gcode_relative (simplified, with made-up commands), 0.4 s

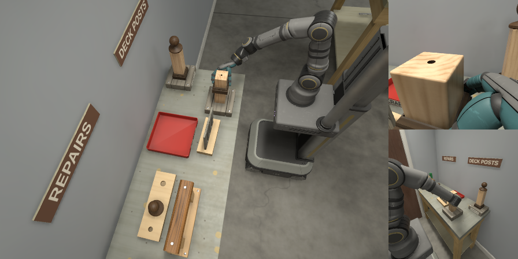R 475 68 951, 2 73 -68, 100 -3 0, 72, tips 13 -3 105, 18 82 105, 3 83 106. Base. Camera 389 792 1879, 16 -42 -89, -97 -21 -8

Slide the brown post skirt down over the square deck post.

G91 G1 X0.2 Y-1.0 Z-60.9 A0.0 B0.0 C0.0 S57.7
